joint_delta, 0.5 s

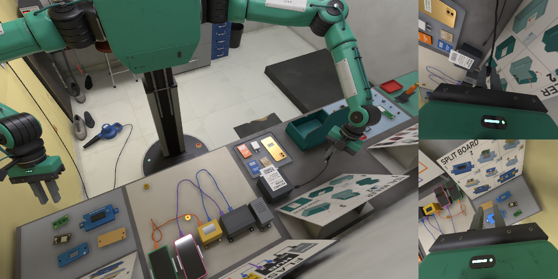R joints 83 81 -91 125 59 -69 63, 533 -424 1206, 48 -10 -87, -22 -98 0, 23. L joints 92 60 -120 70 116 -56 -65, 647 517 1070, 12 -23 -97, 90 43 1, 10. Torso joints 876. Base. Camera 892 -94 1816, -53 22 -82, 35 94 2

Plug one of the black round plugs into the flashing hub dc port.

R500500500500500500500500 L597597552579518489655491 B500500500
